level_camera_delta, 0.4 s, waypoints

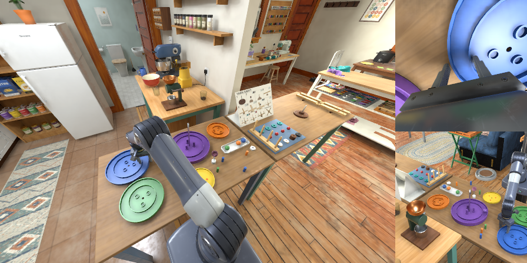R -342 724 512, 0 100 0, -97 0 -25, 57. Base. Head -30 42. Camera 749, 0 67 74, 100 0 0

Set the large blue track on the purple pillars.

R500500500500500500462 B500500501 E503501
